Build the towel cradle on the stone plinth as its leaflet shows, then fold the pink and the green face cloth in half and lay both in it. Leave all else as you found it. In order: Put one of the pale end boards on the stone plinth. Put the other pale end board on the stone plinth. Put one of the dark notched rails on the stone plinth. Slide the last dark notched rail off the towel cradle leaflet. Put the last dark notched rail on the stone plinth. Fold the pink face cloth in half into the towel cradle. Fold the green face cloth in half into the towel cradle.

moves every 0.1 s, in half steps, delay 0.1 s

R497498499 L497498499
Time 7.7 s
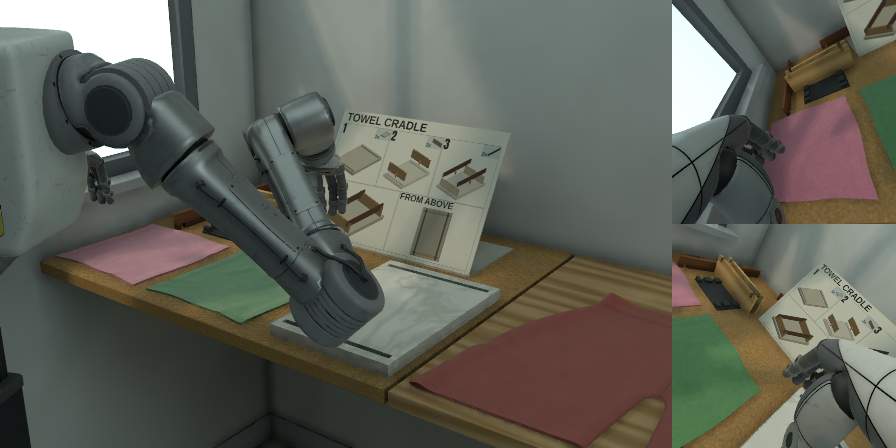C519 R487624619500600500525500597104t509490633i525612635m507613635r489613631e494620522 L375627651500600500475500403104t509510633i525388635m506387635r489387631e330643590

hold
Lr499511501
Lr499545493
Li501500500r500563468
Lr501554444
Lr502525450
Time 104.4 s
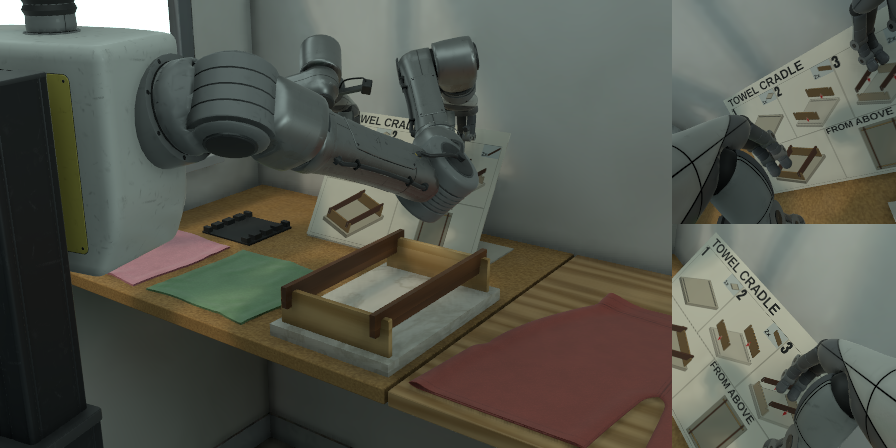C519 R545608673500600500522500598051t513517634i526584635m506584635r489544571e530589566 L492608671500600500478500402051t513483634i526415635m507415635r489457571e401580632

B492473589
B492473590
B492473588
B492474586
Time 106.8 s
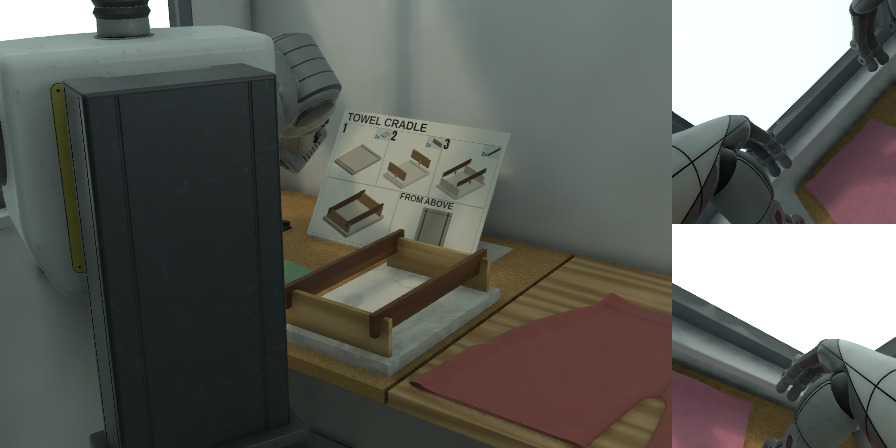C519 R403609710500600500438500579051t513517634i526584635m506584635r489544571e476589631 L372609668500600500562500421051t513483634i526415635m507415635r489457571e344581573

R503576497500502500500 L504576499502502499500
R504590499 L506590500
R508598497503504501500 L506600500502504499500
R508598499 L506600500e517538488
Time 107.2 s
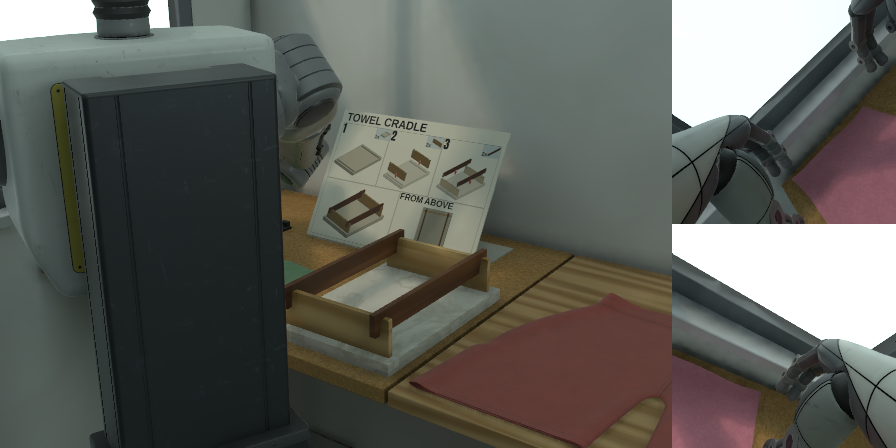C519 R404627711500600500440500580051t513517634i526584635m506584635r489544571e477598626 L373627669500600500560500420051t513483634i526415635m507415635r489457571e346590570

R508600497503502501500 L506602498503502501500e519534489
R506598498503502501500 L506600498503502501500
R506596498 L506594498
R506588498502502499500 L506588498502502499500
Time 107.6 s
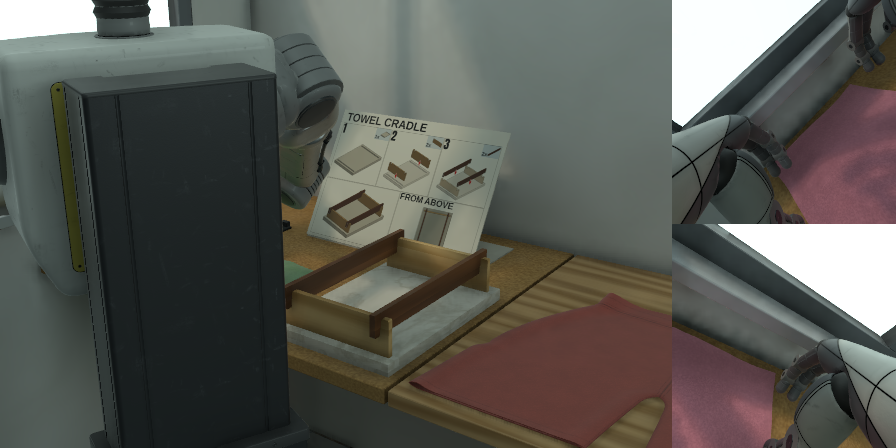C519 R406648711499600501441499581051t513517634i526584635m506584635r489544571e476605621 L374648669499600501559501419051t513483634i526415635m507415635r489457571e350597567

R506566498502502499500 L506568498
R503546497 L501548497
R501530497 L501532497
R501524496 L499524496
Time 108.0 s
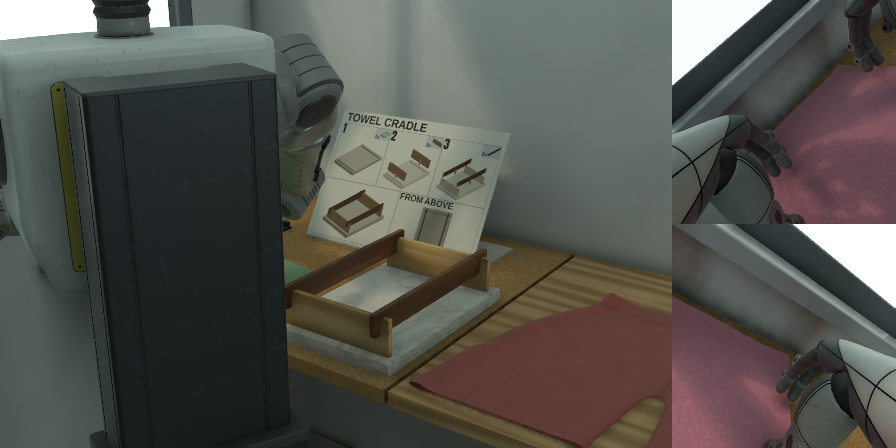C519 R407660711499600501441499581051t513517634i526584635m506584635r489544571e474608619 L375660670499600501559501419051t513483634i526415635m507415635r489457571e355601566

R499512496 L499514496
R499504496
hold
Rm501500500
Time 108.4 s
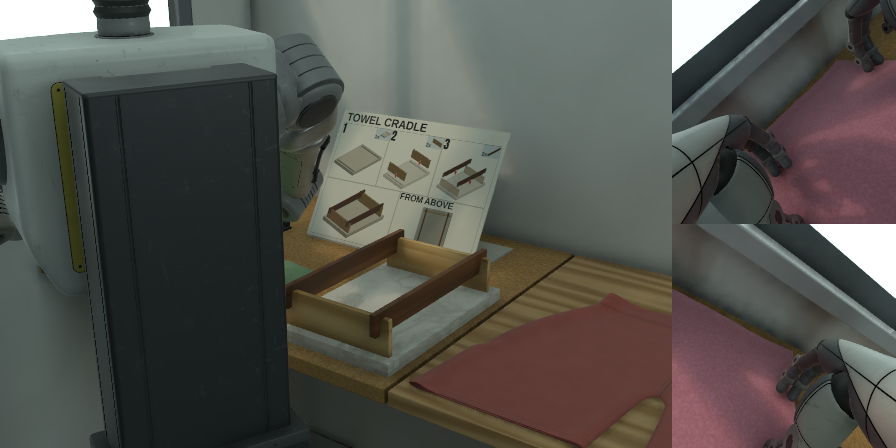C519 R407661711499600502441498581051t513517634i526584635m507584635r489544571e474608619 L375661670499600501559502419051t513483634i526415635m507415635r489457571e356602565

Rt500501500i500499500m501498500 Lt501497500i500501500m500502500
Rt501505500i500495500m500495500 Lt501494500i500505500m500505500
hold
Ri500495500m500495500 Lm500505500
Rt501505500i500495500m500495500 Lt500499500i500504500m500505500
Ri500495500m500495500 Li500504500m500505500
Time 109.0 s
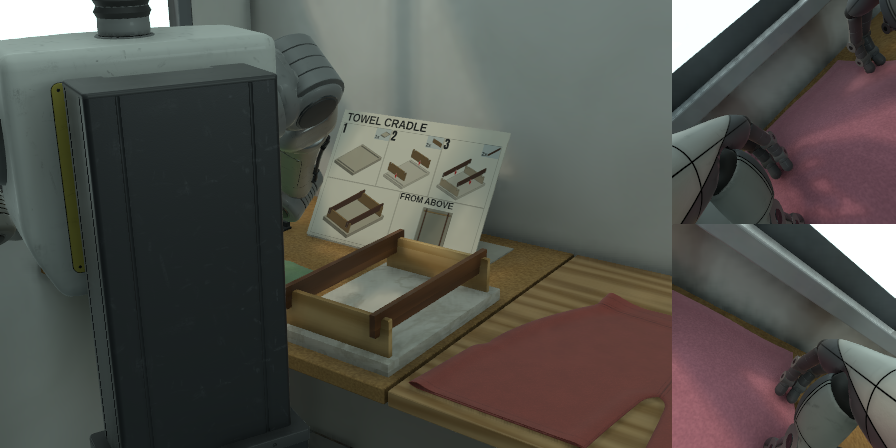C519 R407661711499600502441498581045t513519634i526579635m507580636r489544571e474608619 L375661669499600501559501419046t513482634i526420635m507419635r489457571e356602565

Rt501505500i500495500m500494500 Li500504500m500505500
Ri500495500m500494500 Li500504500m500506500
Rt501506500i500495500m500494500 Li500504501m500506500
Rt501506500i500494500m500494499 Li500504500m500506499
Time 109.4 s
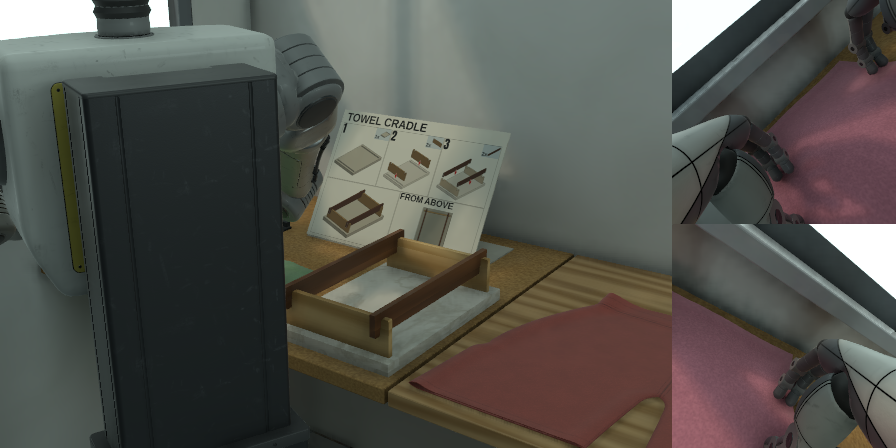C519 R406661711499600502441498581039t514520634i526574636m507576636r489544571e474608619 L375661670499600502559502419043t513482634i526424636m507423636r489457571e356602566

Rt501506500i500494500m500493499 Li500506500m500507499
Rt501507500i500494500 Li500507499m500507499
Rt501507500i500493500m500494500
Rt501503499i500493499m500495500 Li500506500m500505500
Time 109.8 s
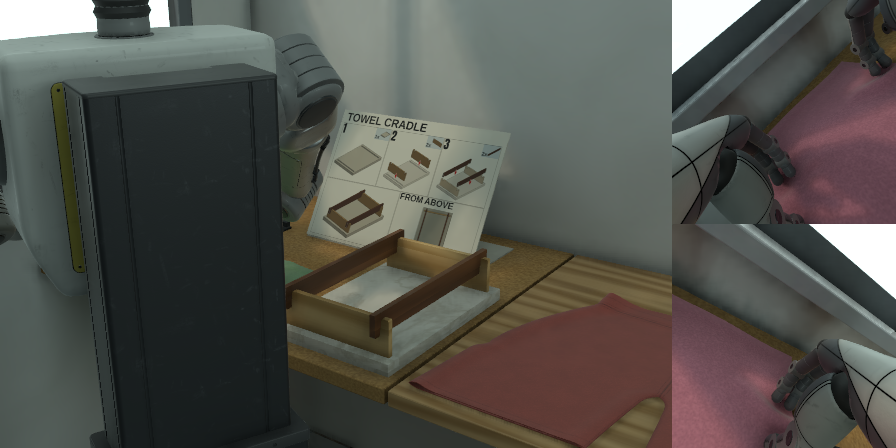C519 R407661711499600502441498581031t514522635i526568636m507570636r489544571e474608619 L375661670499600502559502419036t513482634i526430635m507429635r489457571e356602566

Ri499492499m500494500 Lm500505500
Ri499492499m500494499 Li499505500m500505500
Rm500494500 Li499507500m500506500
Ri500494500m500494500 Li499507499m500506499
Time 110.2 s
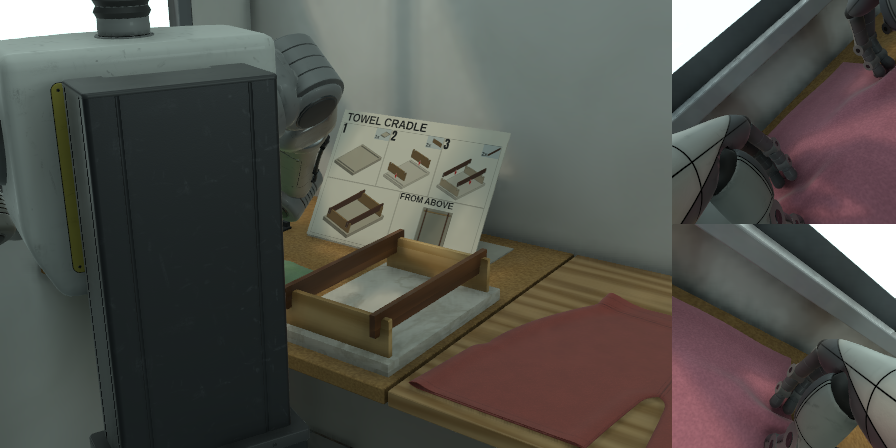C519 R406661711499600502441498581025t514522634i526561636m507564636r489544571e474608619 L375661670499600502559502419033t513483634i526434636m507432636r489457571e356602566

Ri500494500m500494500 Li500508499m500507499
Ri500493499m500493499 Li500508499m500507499
Ri500492498m500492499 Lm500506500
Rm500493499 Li499507500m500506500
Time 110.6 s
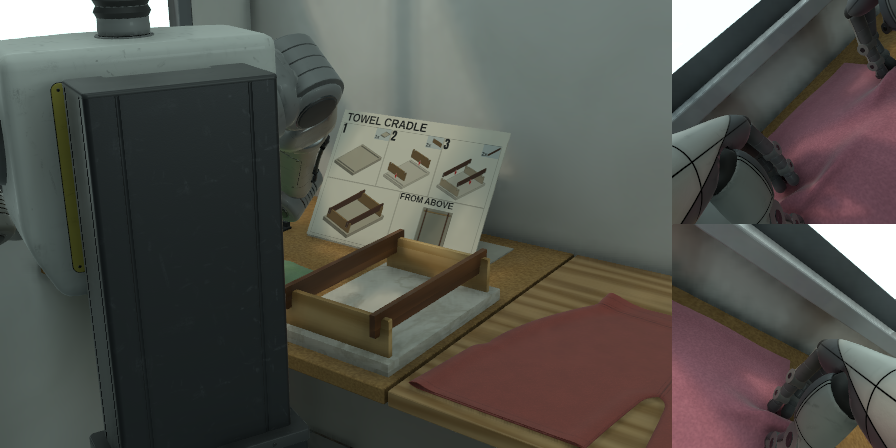C519 R406661711499600502441498581017t514523634i526554636m507558636r489544571e474608619 L375661670499600502559502419027t513483634i526441636m507439636r489457571e356602566

Rm499493499 Li499507499m500507499
Rt501508500i498499500m499496498r500500499 Li499507499m500502499
Rt501514498i498496499m499494496r500500497 Lt501488499m499505497
Rt502519496i497493497m499492495 Lt502481498i498506498m499507497r500499497
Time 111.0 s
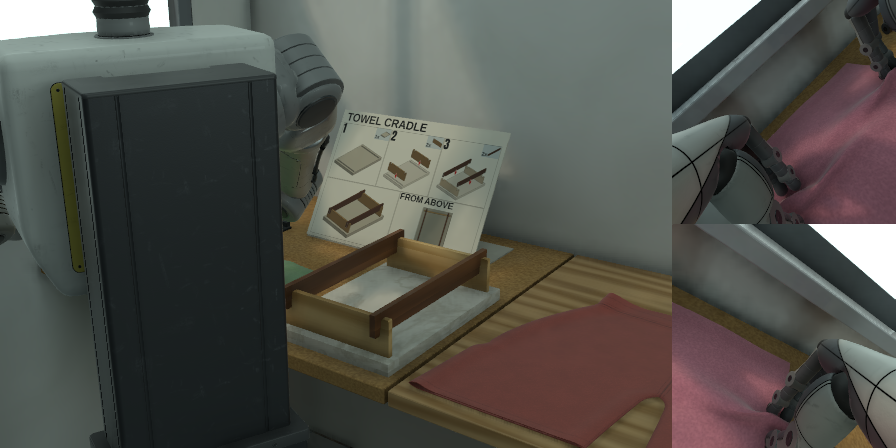C519 R406661711499600502441498581009t515527634i525552635m507554635r489544570e474608619 L375661670499600502559502419021t513482634i525447635m507442635r489457571e356602566

Rt502518496i498492497m499492497r500500497 Lt502477496i498506497m499509496r500500497
Rt501515496r500500497 Lt502481496i498507497m499508497r500500497
Rt501514497r500500497 Lt501486497i498507497m499507498r500500497
Rt501516496m500494497r500500497 Lt501487497r500500497
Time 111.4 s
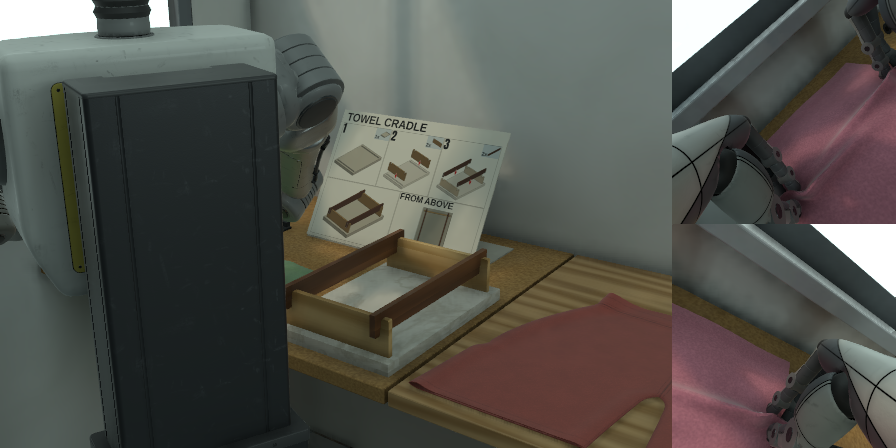C519 R407662711499600501441498581003t515531634i526551635m506550634r489544566e474608619 L375662669499600501559502419003t515469633i525450634m506449633r489457567e356602565

Rt501516496r500501497 Lt501487497m500506498r500499497
R501496496t501515496r500501497 L499496496t501486497m500506498r500499497
R499474498t501515497m499494498r500501497 L499476496t501487497i499506498r500499497
R499450498t501514497i497494498m499495498r500501497 L499450496t501487497i499505498r500499497e482480509
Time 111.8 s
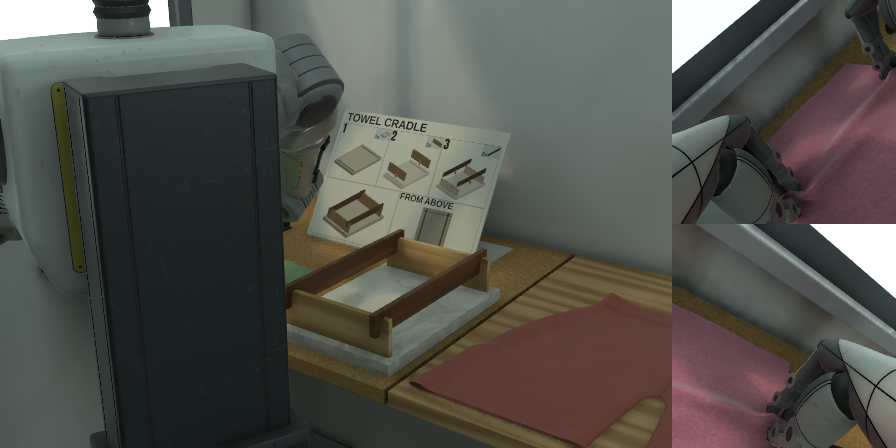C519 R407660711499600501441499581003t515532634i526551635m507550634r489545563e474608619 L375660669499600501559501419003t515469634i525450634m506450635r489455563e355602565

R499424496t501513497 L499424498t501487497e475470513
R501412496t501514496r500501499 L499412496t501487497r500499498
R501404497t501513497r500501499 L501406496t501487497r500499499
R499406498t501513497 L499410498t501487497r500499499
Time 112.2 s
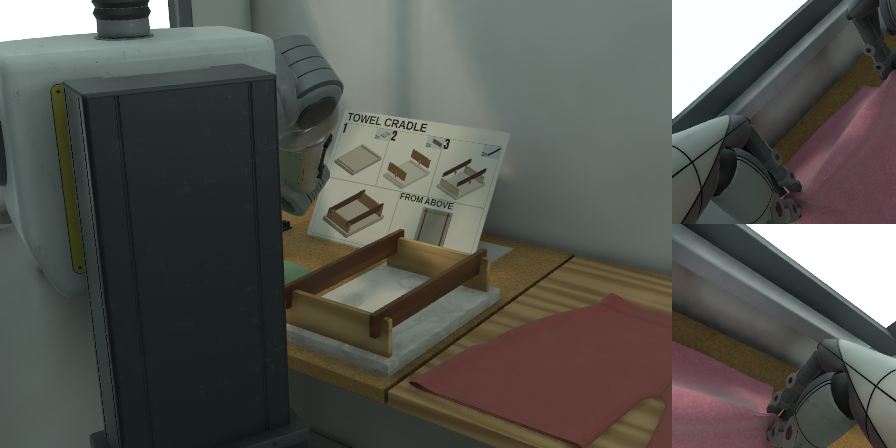C519 R407644711499600502441498581003t515532634i525552635m507550635r489546560e477605622 L375644669499600502559502419003t515469634i525451634m506450635r489454560e349596567

R499406498t501513497 L499410498t501487497
R499410498t501513497 L499412496t501487497e487458517
R499422498t501513497 L499424496t501487497
R499440498t501513497 L499442498t501487497
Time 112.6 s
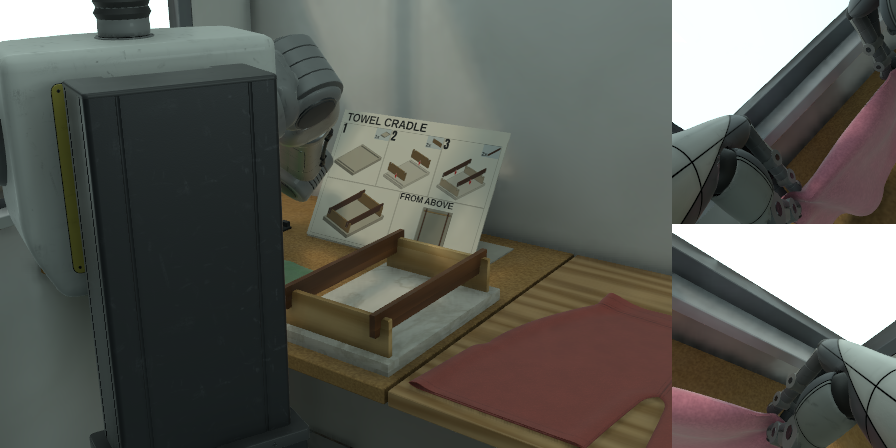C519 R407626711499600502441498581003t515531634i525552635m507550635r489546560e478599626 L375626669499600502559502419003t515469634i525451634m506450635r489454560e346589570

R499468496t501513497 L499468498t501487497
R499484498t501513497 Lt501487497
Rt501513497 L499498496t501487497
Rt501513497 Lt501487497
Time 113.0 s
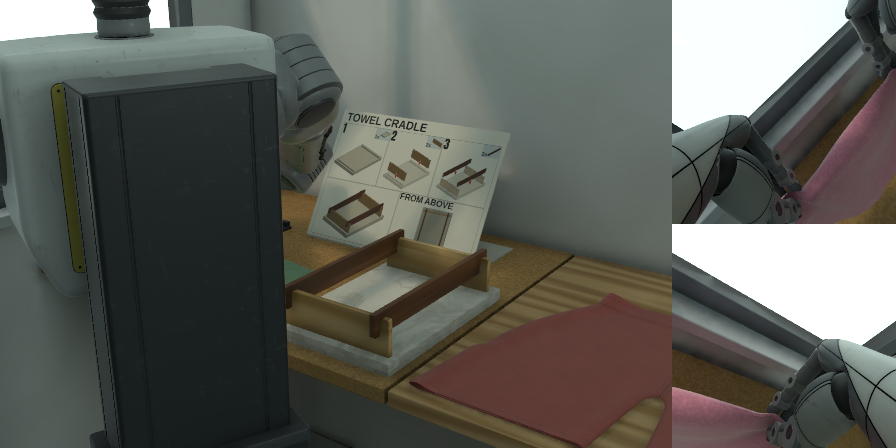C519 R407623711499600501441498581003t515532634i525552635m507550635r489546560e478597627 L375623670499600501559502419003t515469634i525451634m506450635r489454560e346587571

Rt501513497 Lt501487497
Rt501513497 Lt501487497
R500496494t501513497 Lt501487497
R497496492t501513497 L498498494t501487497
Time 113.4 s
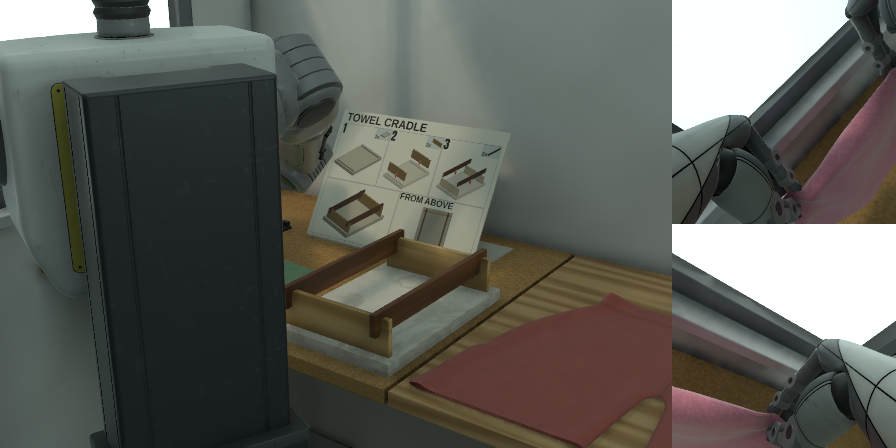C519 R407622711499600501441498581003t515532634i525552635m507550635r489546560e478597627 L375623670499600501559502419002t515469634i525451634m506450635r489454560e346587571

Rt501513497 Lt501487497
Rt501513497 Lt501487497
Rt501513497 Lt501487497
Rt501513497 Lt501487496
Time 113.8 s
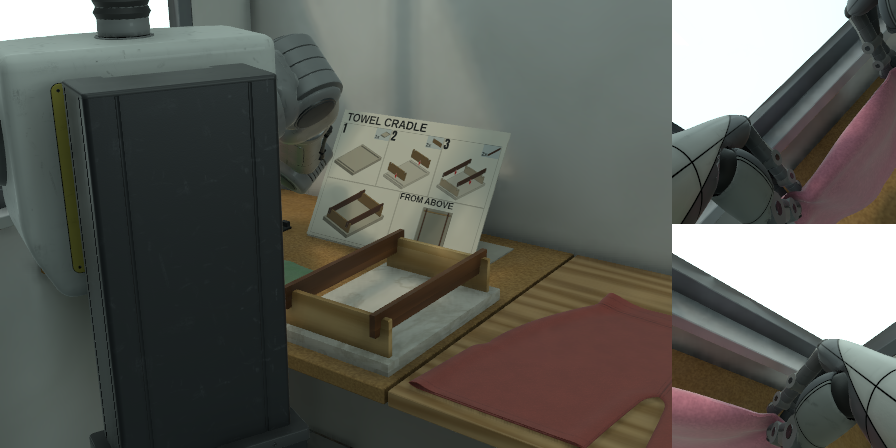C519 R406622711499600501441498581003t515532635i525552635m507550635r489546560e478597627 L375623669499600501559502419002t515469635i525451634m506450635r489454560e346587571

Rt501513497 Lt501487496
Rt501513497 Lt501487497
Rt501513497 Lt501487497
Rt501513497 Lt501487497
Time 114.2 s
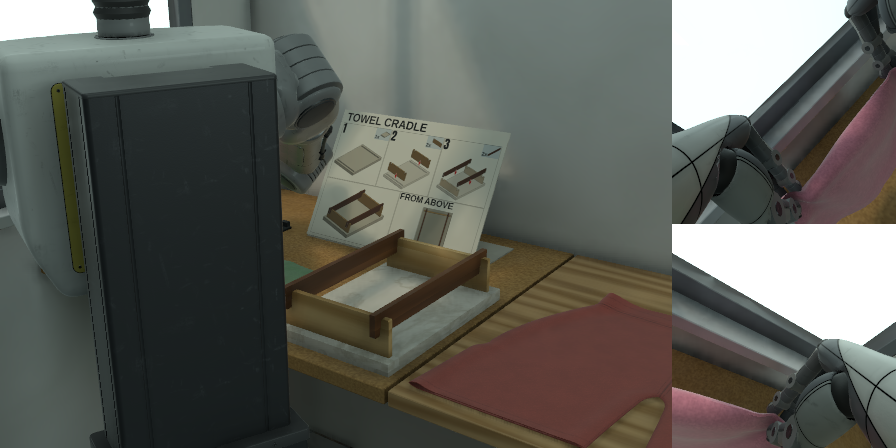C519 R406622711499600501441498581003t515532635i525552635m507550635r489546560e478597627 L375623669499600501559502419002t515469634i525451634m506450635r489454560e346587571

Rt501513497 Lt501487497
Rt501513497 Lt501487497
Rt501513497 Lt501487497
Rt501513497 Lt501487497
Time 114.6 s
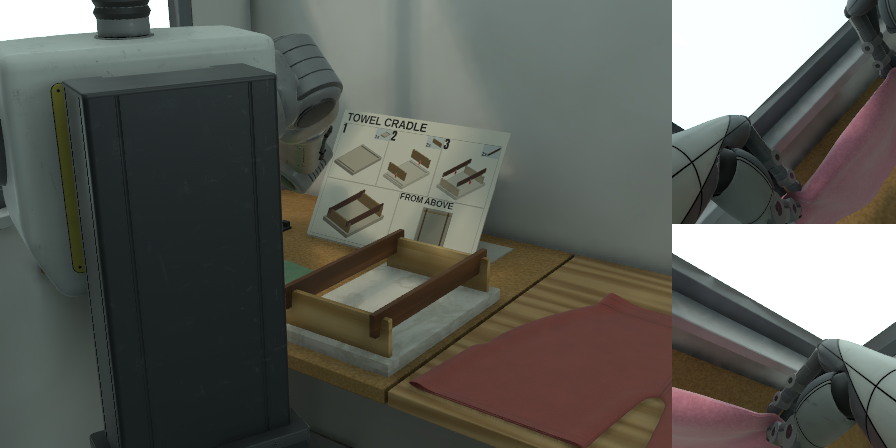C519 R406622711499600501441498581003t515532635i525552635m507550635r489546560e478597627 L375623669499600501559502419002t515469634i525451634m506450635r489454560e346587571

Rt501513497 Lt501487497
Rt501513497 Lt501487497
Rt501513497 Lt501487497
Rt501513497 Lt501487497
Rt501513497 Lt501487497 B498499500
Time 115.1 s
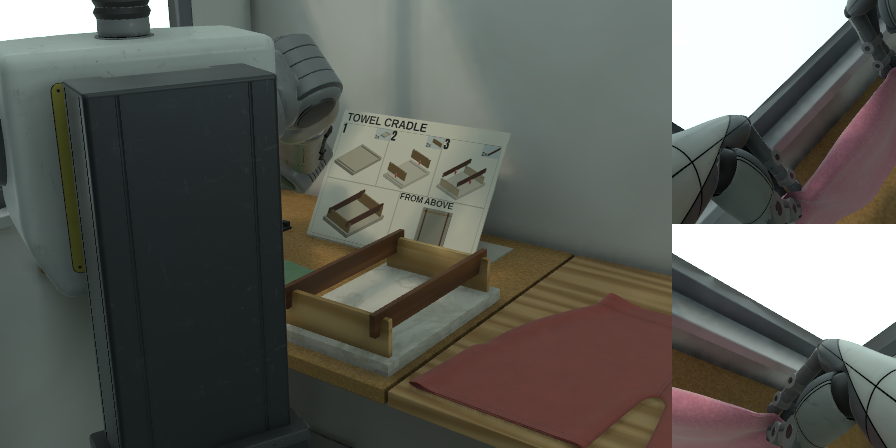C519 R406622711499600501441498581003t515532635i525552635m507550635r489546560e478597627 L375623669499600501559502419002t515469635i525451634m506450635r489454560e346587571

Rt501513497 Lt501487497 B493497500
Rt501513497 Lt501487496 B486494500
Rt501513497 Lt501487496 B478490500
Rt501513497 Lt501487497 B471487500
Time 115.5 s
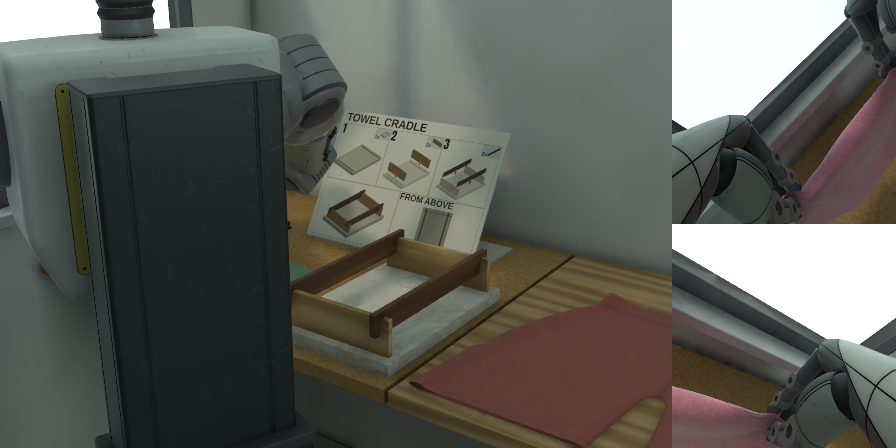C519 R410623707500600501441499581003t515532635i525552635m507550635r489546560e483597623 L379623666500600501559501419002t515469634i525451634m506450635r489454560e350587567

Rt501513497 Lt501487497 B463484500
Rt501513497 Lt501487497 B457481499
Rt501513497 Lt501487497 B451478499
Rt501513497 Lt501487497 B446476499
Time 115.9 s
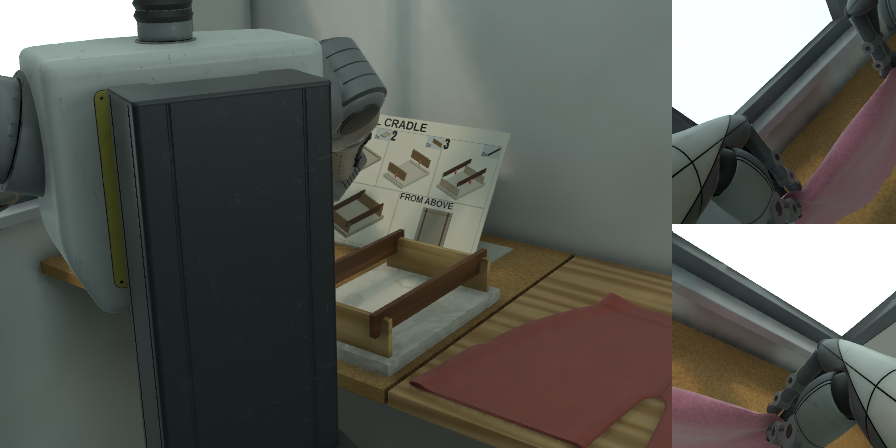C519 R426622696499600501442499581003t515532635i525552635m507550635r489546560e498597611 L394623654499600501559501419003t515469634i525451634m506450635r489454560e365587556

Rt501513497 Lt501487497 B441474499
Rt501513497 Lt501487497 B437473499
Rt501513497 Lt501487497 B434471499
R501496496t501513497 Lt501487497 B433471499
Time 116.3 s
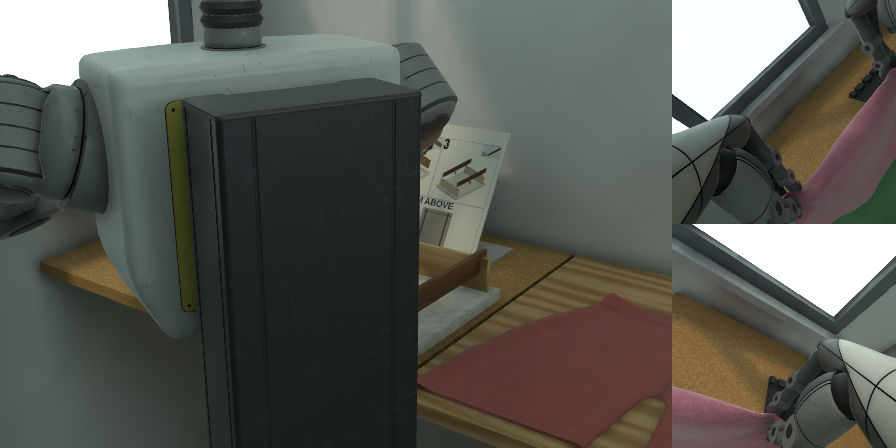C519 R448622678499600501442499581003t515532635i525552635m507550635r489546560e520597594 L417623637499600501558502419002t515469634i525451634m506450635r489454560e387587539

Rt501513497 Lt501487497 B432470499
Rt501513497 Lt501487497 B432470499
Rt501513497 Lt501487497 B432470499
Rt501513497 Lt501487496 B434471499
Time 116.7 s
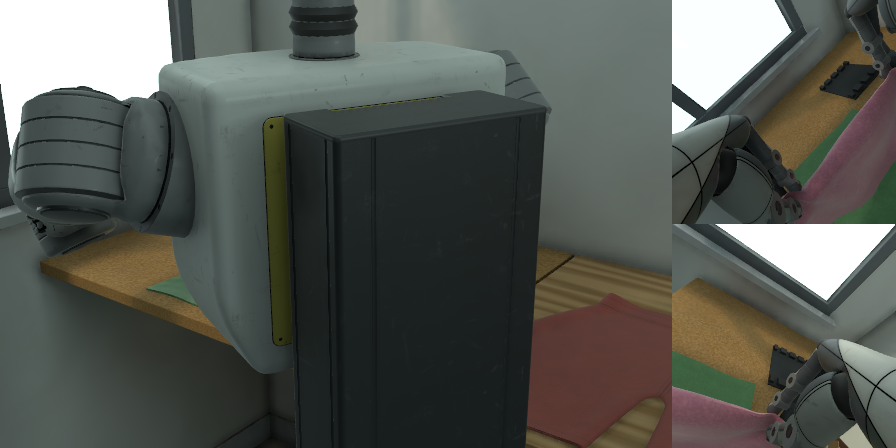C519 R473622659499600501442499581003t515532635i525552635m507550635r489546560e544597575 L441623618499600501558502419002t515469635i525451634m506450635r489454560e411587520

Rt501513497 Lt501487496 B437472499
Rt501513497 Lt501487497 B441474499
Rt501513497 Lt501487497 B445476499
Rt501513497 Lt501487497 B450478499
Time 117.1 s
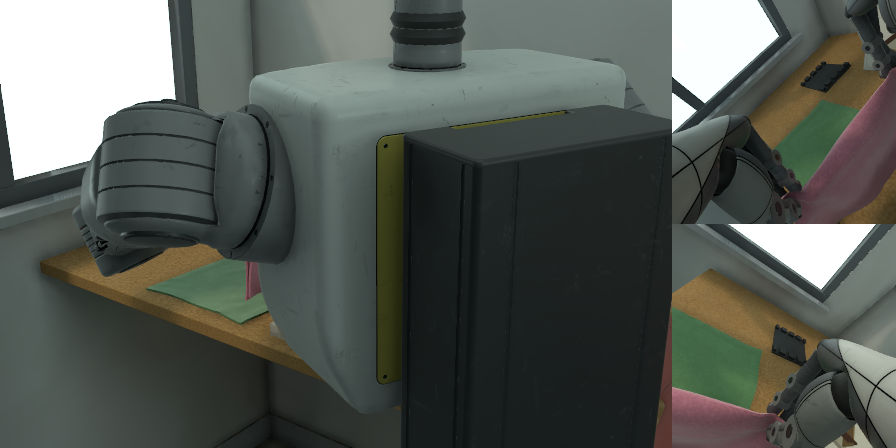C519 R495622642499600501442498582003t515532635i525552635m507550635r489546560e565597558 L463623601499600501558502419002t515469634i525451634m506450635r489454560e433587503

Rt501513497 Lt501487497 B456481500
Rt501513497 Lt501487497 B462483500
Rt501513497 Lt501487497 B469486500
Rt501513497 Lt501487497 B477490499
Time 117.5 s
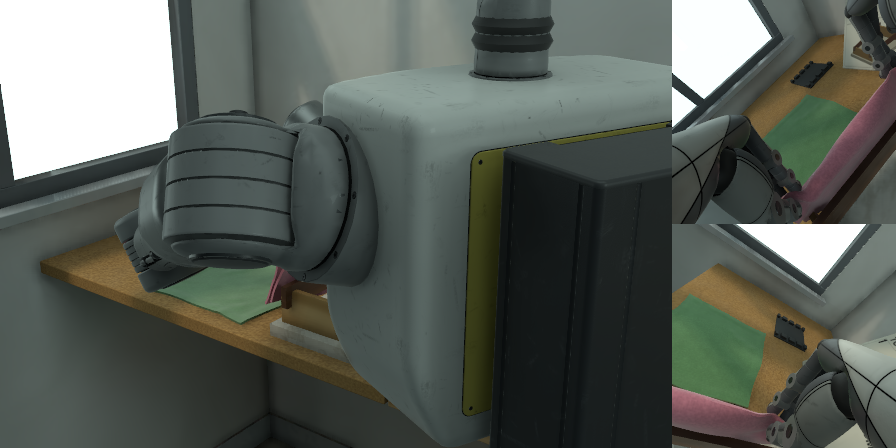C519 R509622631499600502442498582003t515532635i525552635m507550635r489546560e579597547 L477622590499600502558502418002t515469634i525451634m506450635r489454560e447587492

Rt501513497 Lt501487497 B484493499
Rt501513497 Lt501487497 B492497500
Rt501513497 Lt501487497
Rt501513497 Lt501487497
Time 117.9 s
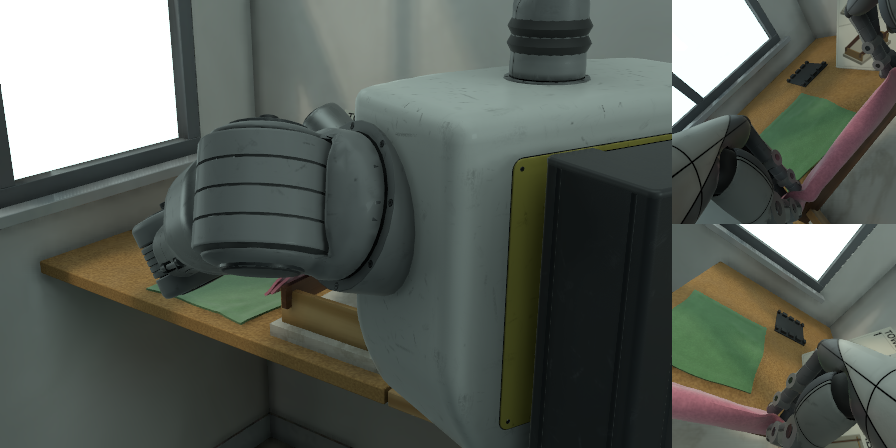C519 R512622628499600501442498582003t515532635i525552635m507550635r489546560e583597543 L480623587499600501558502418002t515469635i525451634m506450635r489454560e450587489

Rt501513497 Lt501487497
Rt501513497 Lt501487497
Rt501513497 Lt501487497
Rt501513497 Lt501487496
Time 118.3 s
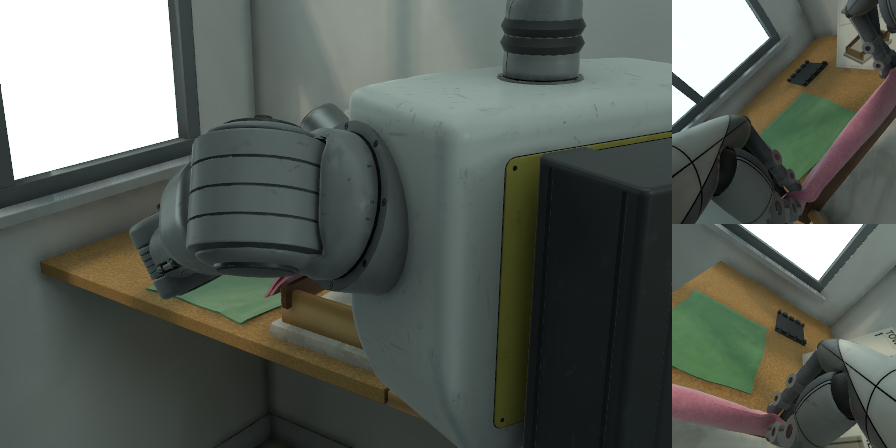C519 R512622628499600501442498582003t515532635i525552635m507550635r489546560e583597543 L480623587499600501558502418002t515469635i525451634m506450635r489454560e450587489

Rt501513497 Lt501487496
Rt501513497 Lt501487497
Rt501513497 Lt501487497
Rt501513497 Lt501487497
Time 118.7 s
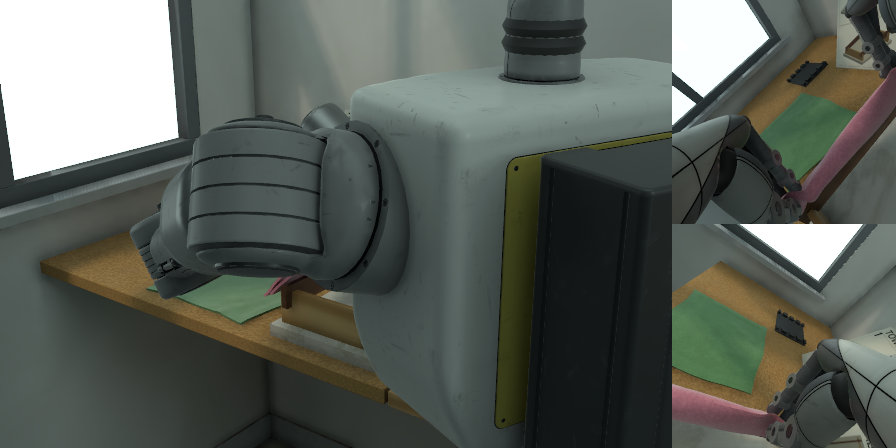C519 R512622628499600501442499582003t515532635i525552635m507550635r489546560e583597543 L480623587499600501558502418002t515469634i525451634m506450635r489454560e450587489

R505502496t501513497 L504502494t501487497
R519516493499500496500t501513497 L517516494499500496500t501487497
R533530490496498495500t501513497 L531530491496500495500t501487497
R541540490494498494500t501513497 L541540490494498494500t501487497
R547546487493498492500t501513497 L547546487493498492500t501487497
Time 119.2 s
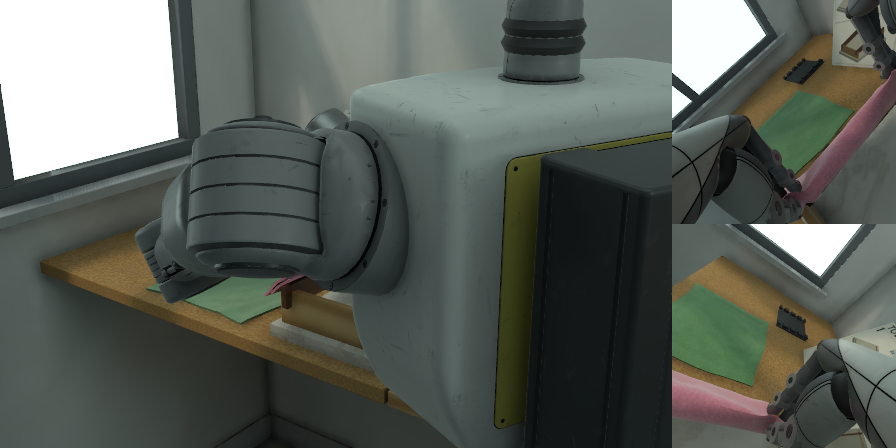C519 R517627627502600500442501581003t515532635i525552635m507550635r489546560e587600542 L484627586502600499558499418002t515469634i525451634m506450635r489454560e454590489

R548546487493500492500t501513497 L547546487495498491500t501487497
R548546487493500492500t501513497 L546546486495500491500t501487497
R547546487493498492500t501513497 L546548486493500492500t501487497
R544546486492498490500t501513497 L544546486493498492500t501487497
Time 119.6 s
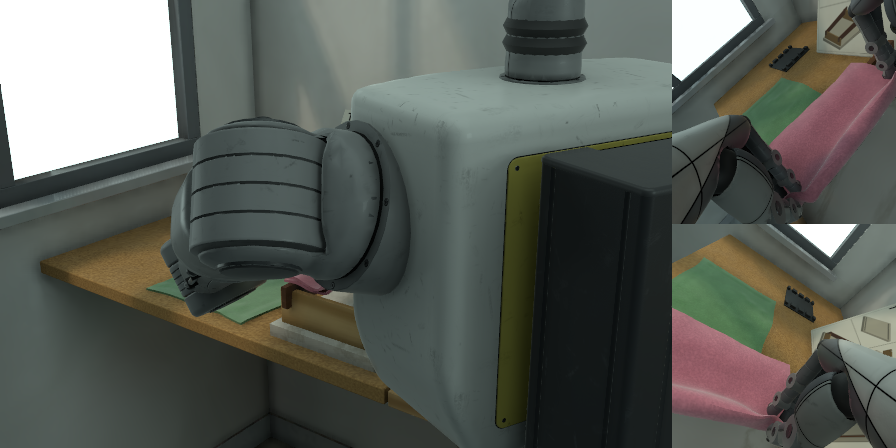C519 R527637625507600494442509581003t515532635i525552635m507550635r489546560e593603540 L494637584508600494558491419003t515469635i525451634m506450635r489454560e461595489

R537540485492498490500t501513497 L538540486493498492500t501487497
R531536485492500490500t501513497 L531534485494500489500t501487497e517506500
R526530484494500489500t501513497 L524530483494500489500t501487497e503496503
R522526484494500489500t501513496 L521528482494500489500t501487497e498492505
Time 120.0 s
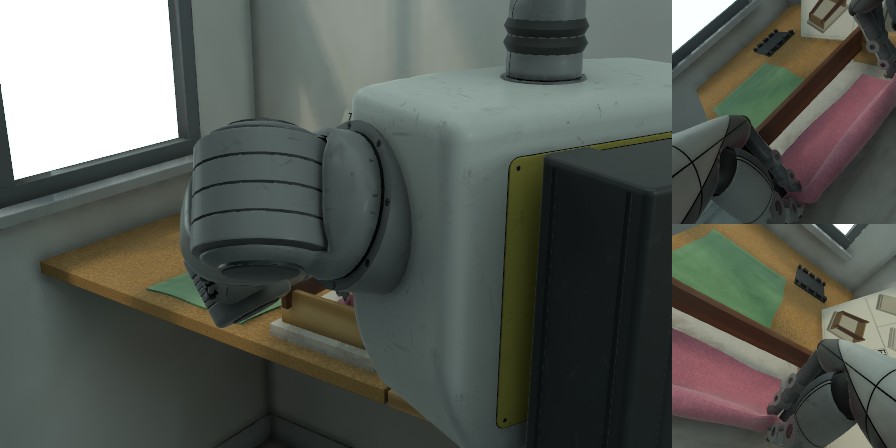C519 R535646622514598489442517579003t515531635i525551635m507550635r489546560e595605538 L502646581514598489558483421002t515469635i525451634m506450635r489454560e465597488

R519524482492500490500t501513496 L517524483492500490500t501487497
R515522484493500492500t501513496m499496498 L514520486492500490500t501487497
R507512491496500495500t501514497 L509510490t501487497
R502502495t501514497 L502502493t501487497
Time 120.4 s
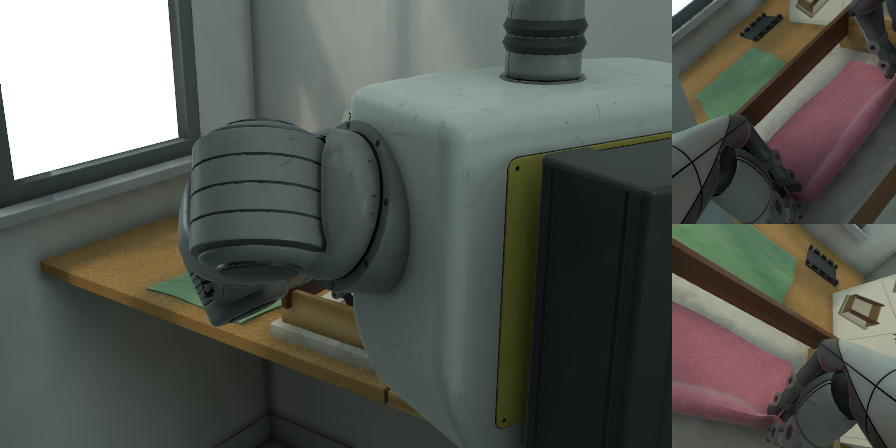C519 R539651619520597484443524578003t515531634i525551635m507549634r489546560e596605538 L506651578520597484557475422002t515469635i525451634m506450635r489454560e465597488

Rt501514497 Lt501487497i499503499
Rt501514496 Lt501487497
Rt501514496 Lt501487497
Rt501513496i499495498m499497498r500500501 Lt501487497m500504498
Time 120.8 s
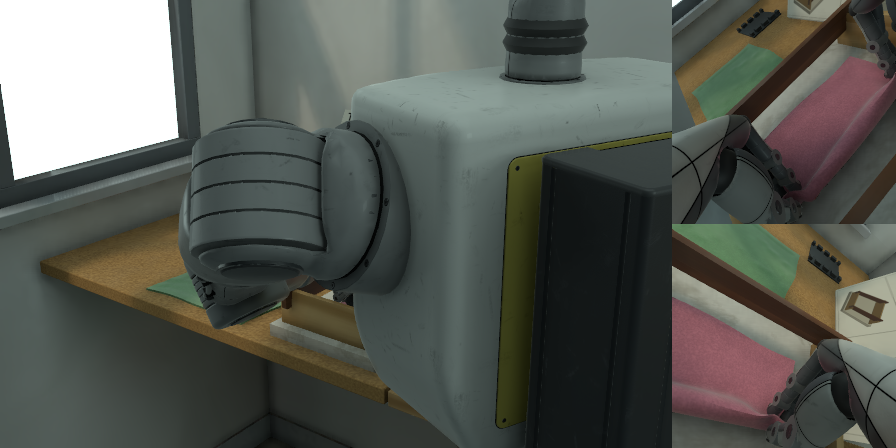C519 R539651619520597484443525578003t515531635i525551635m507549635r489546560e596605538 L506651578520597484557475422002t515469635i525450634m506450635r489454560e465597488

Rt501509498i500502501m500504500r500499504 Lt501491498i500496501m501496500r500501503
Rt500503499i501512502m500515501r500499507 Lt500497499i502486502m501485501r500501507
Rt500499500i501519502m500515501r500497509 Lt500501500i501480502m500482501r500503510
Ri500517500m499518500r500498507 Li501482500m500483501
Ri499513499m500510500r500499505 Li499489499m500491500r500501505
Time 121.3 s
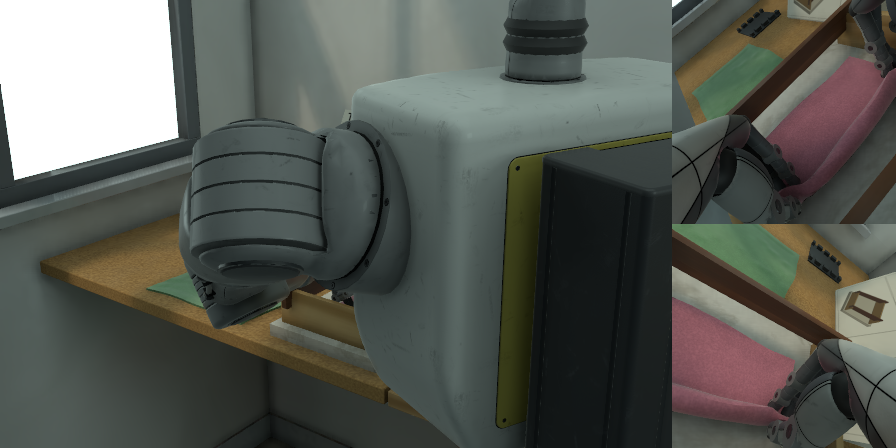C519 R539651619520597484443525578015t516533634i526564638m507564635r489544568e596605538 L506651578520597484557475422016t516468634i527436636m507435635r489456569e465597488

Ri499505498m500505500r500500502 Lt500501500i499497500m500497500
Ri500500499 Li499500500
R497488499 L497490499503500501500
R494464500504500505500 L494464502504500505500
